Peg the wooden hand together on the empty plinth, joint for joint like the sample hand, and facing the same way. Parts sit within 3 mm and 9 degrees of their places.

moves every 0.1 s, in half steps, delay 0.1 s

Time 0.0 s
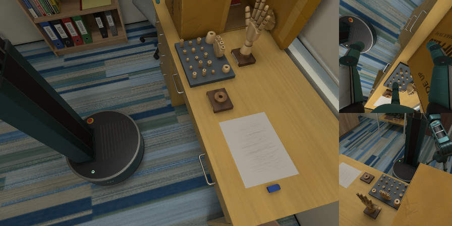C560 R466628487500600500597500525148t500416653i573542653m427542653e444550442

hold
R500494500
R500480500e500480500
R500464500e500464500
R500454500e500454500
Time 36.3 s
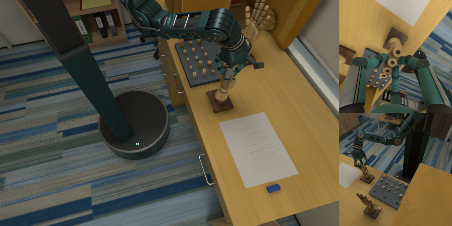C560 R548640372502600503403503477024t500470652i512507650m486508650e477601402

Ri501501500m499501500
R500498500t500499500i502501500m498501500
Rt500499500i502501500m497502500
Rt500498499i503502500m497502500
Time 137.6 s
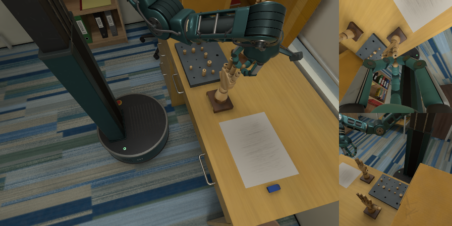C560 R554616359494597522418507444009t500488652i510506652m488507652e493583374

R502518504
R500518503
R499516504
R497514503i488492492m512492493
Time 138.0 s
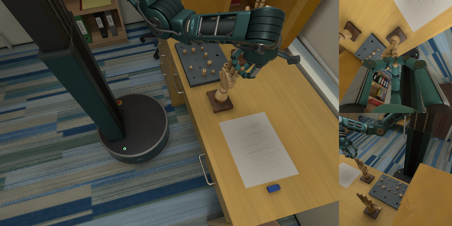C560 R555620360492597522418506444009t500488652i510506652m488507652e493583374

R500512503
R500512503
Ri488492493m512492493
Ri488492493m512492493
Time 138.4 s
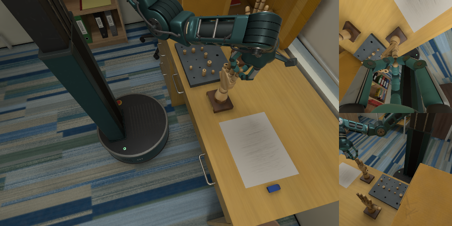C560 R554623360492597522418506444009t500488652i510506652m488507652e493584375

Ri488491493m512492493
Ri488491492m512492492
R500502500501500501500t500508497i491493495m509494495
R500500500t500503499i497498498m503498498
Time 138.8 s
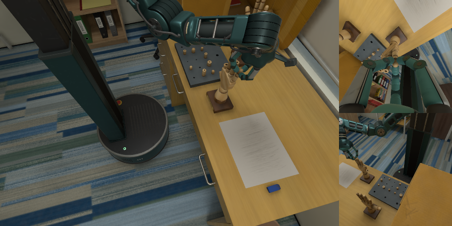C560 R554623360492597522418506444009t500488652i510506652m488507652e493584375

R499498499t500499500i501500500m499500500
Rt500499500i501501500
R500500500t500498500i501501500m499501500
Rt500498500i502501500m498501500
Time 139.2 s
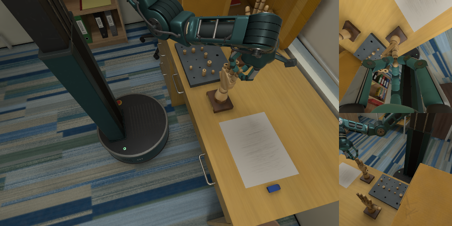C560 R554623360491597522418506444013t500486652i512507653m486508652e493584375

R500498500t500494500i506503500m495503500
R501492499t500492500i507504500m494504500
R503482497m495503500
R501462496i504502500
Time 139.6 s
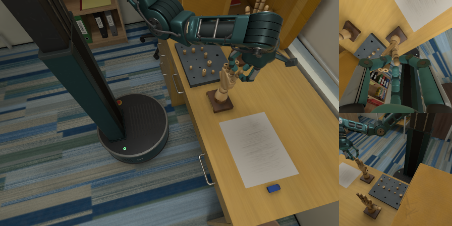C560 R554622360491597522418506444025t500479652i517510652m482511652e493584375

R497446500
R476454532499502499500
R455478570496504499500
R440510595493506499500
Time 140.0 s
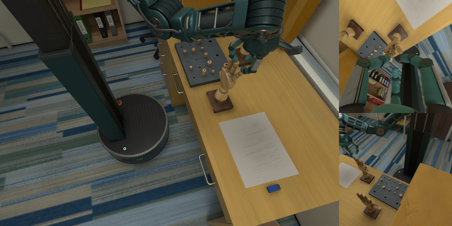C560 R552613363493597521417506445030t500477652i520511652m480512652e493583375

R441530600493508499500
R443548597492510500500
R446556591492512500500
R448562586493510499500
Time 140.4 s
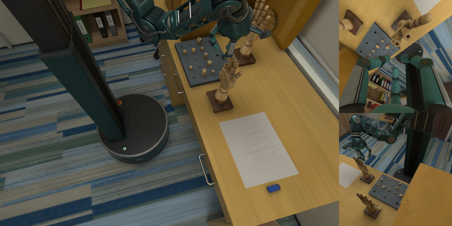C560 R540619383495599515414503450030t500477652i520512652m480512652e483600389

R451566583493510499500
R451574580493510499500
R454578577491510498500
R458584573491510498500
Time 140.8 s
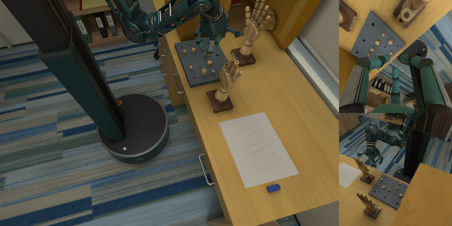C560 R530634399497599510410502456030t500477652i520512652m480512652e466611404

R462588565490510499500
R466596558493510499500
R471600549493510499500
R476602538494510497500
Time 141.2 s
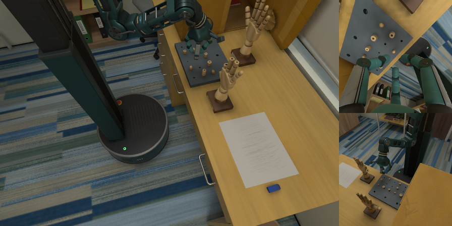C560 R522653412498600504407500463030t500477652i520512652m480512652e447616413

R483598528494506497500
R489582517
R496558507
R499530501
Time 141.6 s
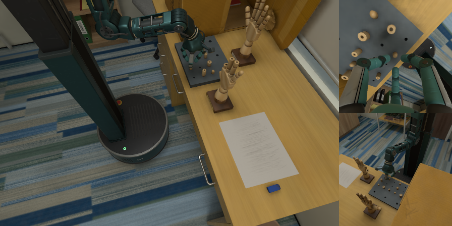C560 R519671417499600500406499466030t500477652i520512652m480512652e437616415

hold
R500500500
hold
R500502500500502500500t500503500i498499500m502499500
R501516501499502499500t500505500i496497500m504498500
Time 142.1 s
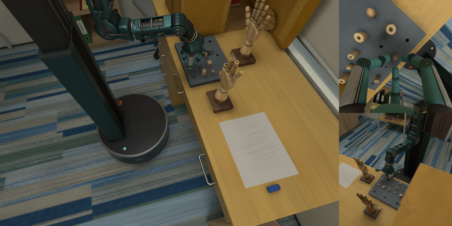C560 R519673417499600500406500466030t500477652i520512652m480512652e437616415

R501530501t500505500
R501532501t500505500i495497500m504498500
R500524500t500505500i495497500m504498500
R500514500t500505500i495497500m504498500
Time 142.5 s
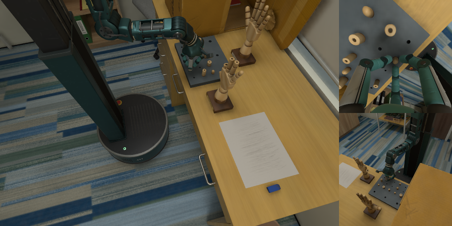C560 R519678418500600500406500467020t500482652i516509653m483510652e437616415

Rt500505500i495497500m504498500
Rt500505500i495497500m504498500
Rt500501499i498499499m501499499
Rt500505497i493496495m506496496
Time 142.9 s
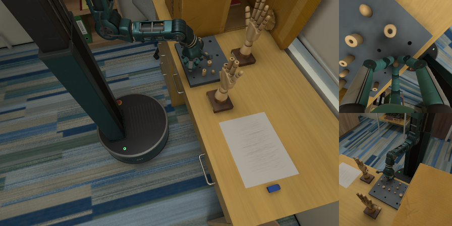C560 R519680418500600500406500467012t500487653i512507654m486508653e437616415

Rt500509495i488493492m511493493
R500498500t500511494i486492491m514492492
R500482500
R500464500
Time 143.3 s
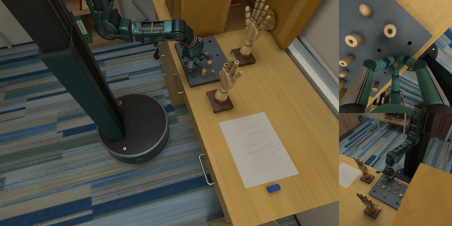C560 R519680418500600500406500467010t500488652i511506652m487507652e437616415

R503452497
R505446491
R515430478
R523414466501500501500
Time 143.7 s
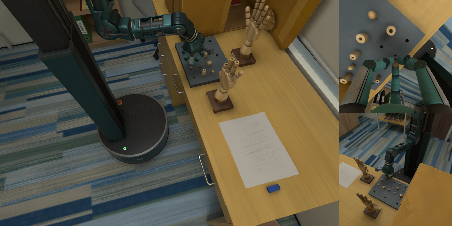C560 R520671417500600500406500467009t500488652i511506652m487507652e437616415

R532406453
R536404446501500501500
R539408440503500503500
R541408437
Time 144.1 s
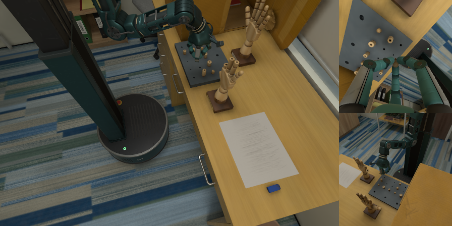C560 R526652408500600501406501467009t500488652i511506652m487507652e447616413

R543412436503500503500
R544414434
R544416432501500501500
R545418430503500500500
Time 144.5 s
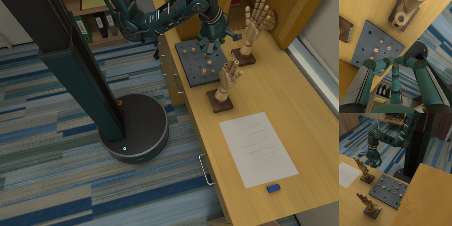C560 R534634395499600503406500467009t500488652i511506652m487507652e465612405

R547420429
R548424427501500501500
R549430426501500501500
R547440429
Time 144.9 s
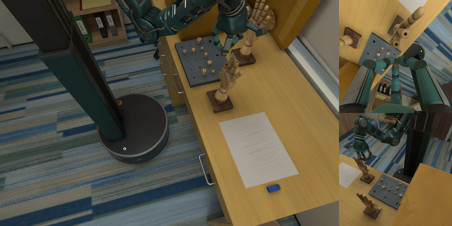C560 R544617381499600505406500467009t500488652i511506652m487507652e482602394

R537466445
R525490464
R513502482
hold
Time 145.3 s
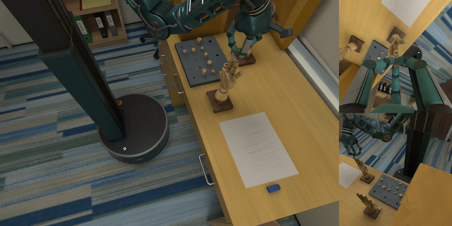C560 R552610369498600506406500467009t500488652i511506652m487507652e490593385

hold
hold
hold
R500510497503500500500
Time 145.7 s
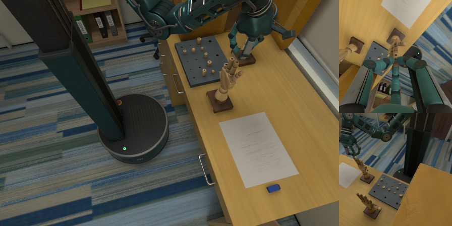C560 R552610368498600505406500467009t500488652i511506652m487507652e491592385

R500518497504500501500
R500524497
R500522500501500501500
R499518501
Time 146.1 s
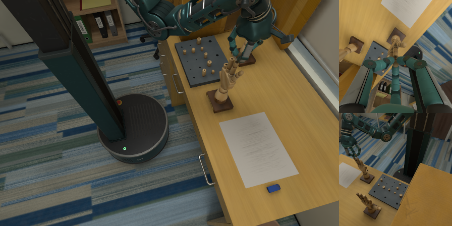C560 R552613368498600507406501467009t500488652i511506652m487507652e490593385

R500514503
R501512501
R500512500
R500508500
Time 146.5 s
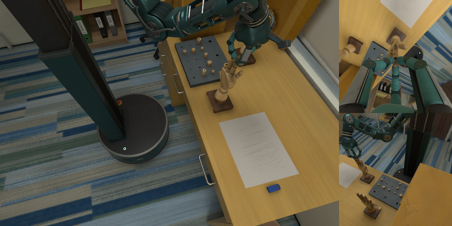C560 R552616368498600508406500467009t500488652i511506652m487507652e489594386

hold
hold
R499500501t500505498i493496497m506496497
Rt500501500i499500500m501500500
R500500500t500499500i501500500m499500500
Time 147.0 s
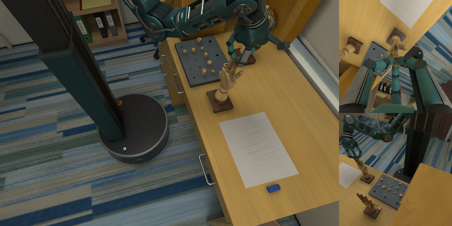C560 R552617368498600508406500467010t500488652i511506652m487507652e488594386

Rt500498500i501501500m499501500
R500500500t500498499i502501499m498501499
R500498500t500497499i502501499m498501499
R500492500t500491500i508505500m492504500
R500482500t500491501
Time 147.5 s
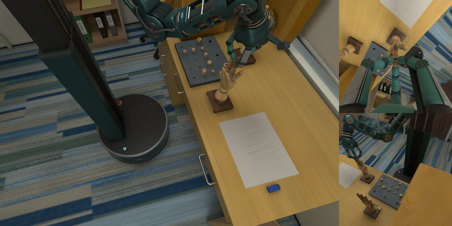C560 R552617368497600508406500467015t500485652i513507652m485509651e488594386

R492468503t500493501i507504501m495503501
R479462511
R456490530
R437532554497500500500t500499500
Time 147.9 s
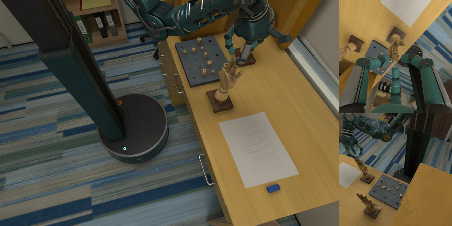C560 R550611369498600508406500467032t500476653i521512652m479512652e489594385

R435564571
R445576575497500500500
R461582572497500500500
R472588572496500499500
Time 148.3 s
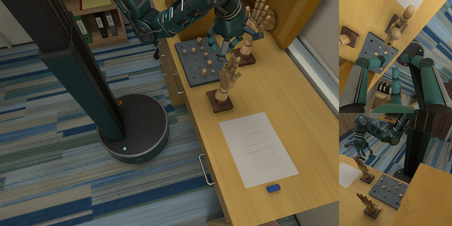C560 R538621381498600506406500467033t500475653i521512653m479512652e477605395

R482592570496500499500
R486596569496500499500
R493600564
R498602558496500499500
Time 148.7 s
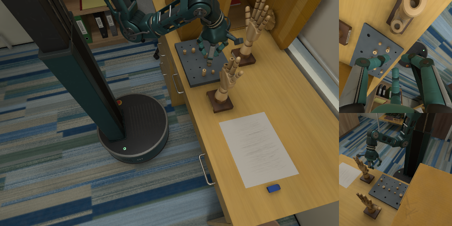C560 R534640396499600502406500467033t500475653i521512653m479512652e462613407

R503602547
R506598538
R505580524500500497500
R503558511
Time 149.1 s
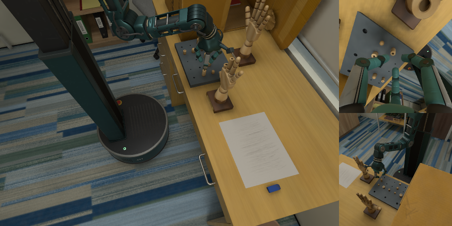C560 R534661406499600500406499467033t500475653i521512653m479512652e454615412

R501530501
R500510500
R500500500500500500500
hold
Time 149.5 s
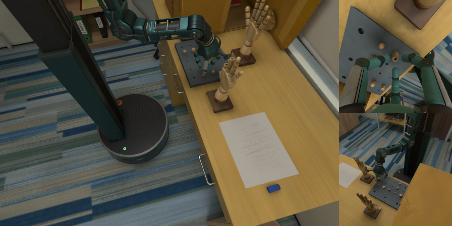C560 R534669407500600500406500467033t500475653i521512653m479512652e453615412

R500502500t500503500i497498500m502499500
R500514500t500505500i495497500m504498500
R500528500t500505500
R500532500t500505500i495497500m504498500
R501526499t500505500i495497500m504498500
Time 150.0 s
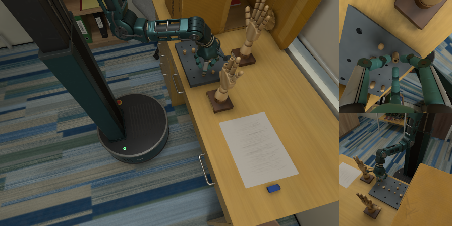C560 R534672407499600500406500467025t500479653i517510653m481511652e453615412

R501514499t500505500i495497500m504498500
R500506500t500505500i495497500m504498500
Rt500505500i495497500m504498500
Rt500503499i496498498m503498499
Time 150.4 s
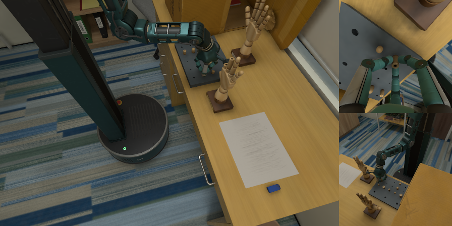C560 R535675407500600500406500467015t500485653i513507653m485509653e453615412

Rt500506496i491495494m508495495
Rt500510494i486492491m513492492
R500498500t500511494i486492491m514492492
R500482500
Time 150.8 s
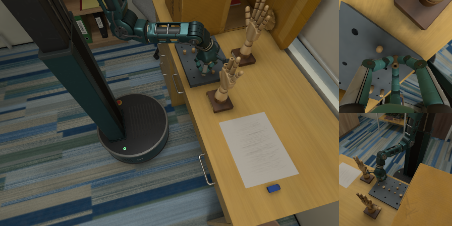C560 R534676407500600500406500467013t500486652i512507652m486508652e453615412

R500464500t500510495m513493493
R501454499
R503452497500502500500
R507436490497508500500
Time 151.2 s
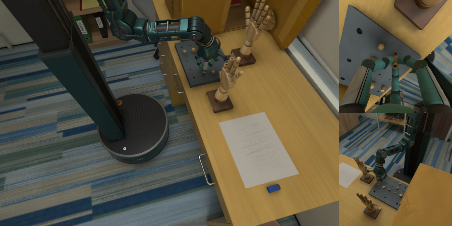C560 R534670407500600500406500467012t500486652i511507652m486508652e453615412

R511418483494516497500
R515406475493522496500
R517404470491526495500
R521404462490526496500
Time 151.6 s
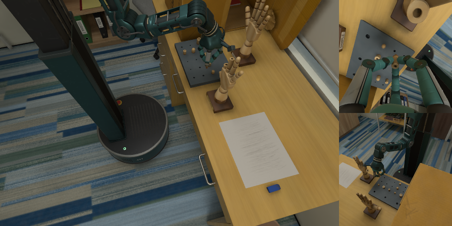C560 R536654404502600497403501476012t500486652i511507652m486508652e456615412

R524404459490528496500
R526408456491528498500
R528412452491526498500
R530420446491524498500
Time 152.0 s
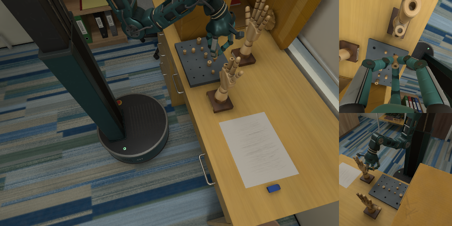C560 R541634396504599490400503495012t500486652i511507652m486508652e466612410

R529434448493518496500
R524466457496512499500
R516496468
R508508486
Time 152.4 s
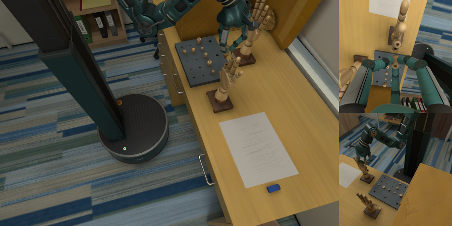C560 R547621385504599485401505509012t500486652i511507652m486508652e477607406

R501504496
hold
hold
R501508496506498497500
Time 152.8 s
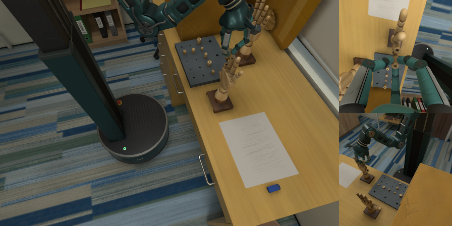C560 R548622383504599485401505509012t500486652i511507652m486508652e477607405

R501516493511498494500
R501522493
R501520496504500496500
R500516497501500499500
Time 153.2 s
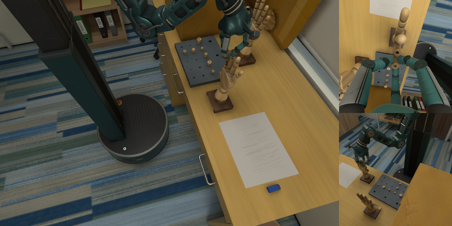C560 R548625382506599490401507509012t500486652i511507652m486508652e475608404

R499514499
R501514499
R501514499
hold
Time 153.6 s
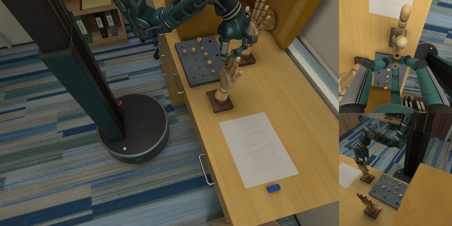C560 R548628382507599490401508509012t500486652i511507652m486508652e473608404

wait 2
R500500500t500507497i490495495m510494495
Rt500503499i497498498m503498498
Rt500499500i501500500m499500500
Rt500499500m499501500
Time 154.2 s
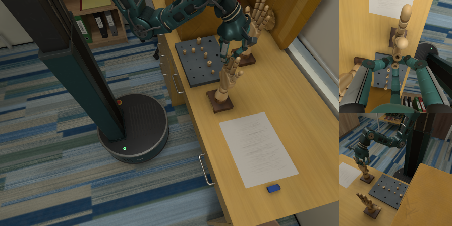C560 R548629382507599490401508509014t500485652i512507652m485509652e473609404

R500500500t500498500i501501500m499501500
R500498500t500498500i502501500m498501500
R500492500t500494500i506504500m495503500
R500482503t500493500i507504500m494503500
R496468513m496502500
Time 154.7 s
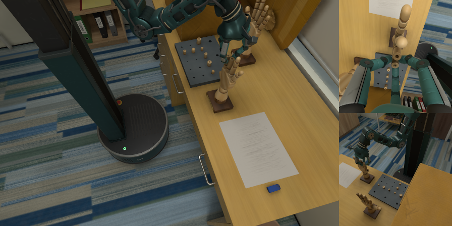C560 R548628382507599490401508509023t500481653i516509652m482510652e473608404

R493462529500498500500
R487486559501492501500
R485520587503486503500
R484548600503480506500
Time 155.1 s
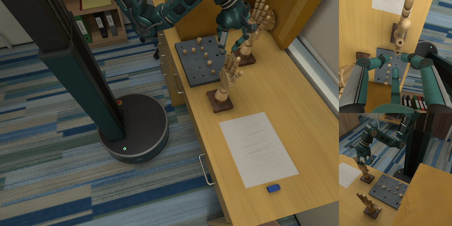C560 R546624390507599491400507505031t500477653i520512653m479512652e475608406

R486560598503474506500
R486568593504472504500
R487572588504472504500
R487576585506474505500
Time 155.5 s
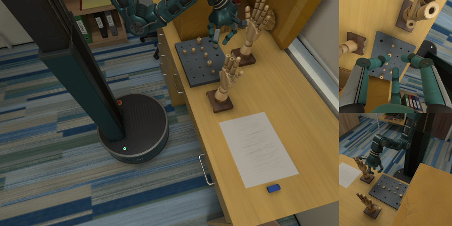C560 R543636410505600494401504488031t500476653i520512653m479512652e467612413

R488578584506474505500
R488584578504472504500
R490586573504472504500
R490590564504476504500
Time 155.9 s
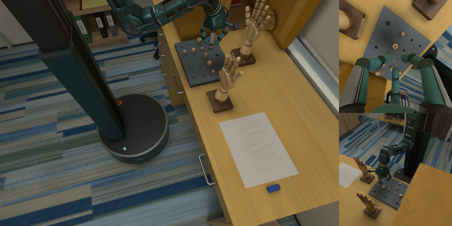C560 R540653427502600497405501469031t500476653i520512653m479512652e460614416

R494588551506482503500
R496574531
R498552514501496499500
R500526506
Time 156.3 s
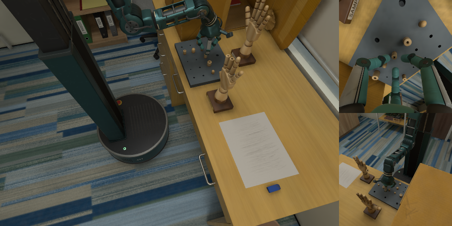C560 R539669436499600499409499459031t500476653i520512653m479512652e458614418

hold
R500500500
hold
R500502500t500503500i497499500m502499500
R500516500501502501500t500505500i496497500m504498500
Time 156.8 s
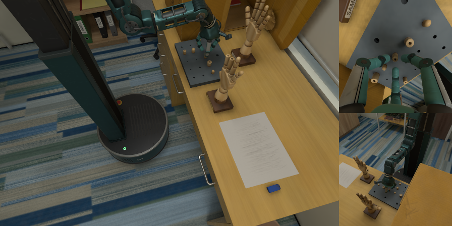C560 R539671437500600499409500458031t500476653i520512653m479512652e458614418

R500530500t500505500
R500530500t500505500i495497500m504498500
R500524500t500505500i495497500m504498500
R500514500t500505500m504498500
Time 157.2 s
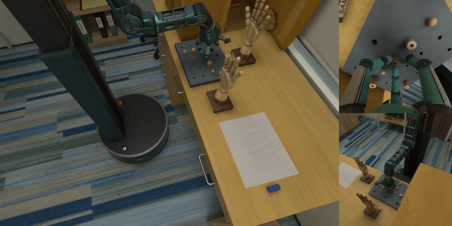C560 R539677437499600500409499459020t500483653i515509653m483510652e458614418

Rt500505500i495497500m504498500
Rt500505500i495497500m504498500
Rt500502499i497498499m502499499
R500500500t500506497i492496495m507496496
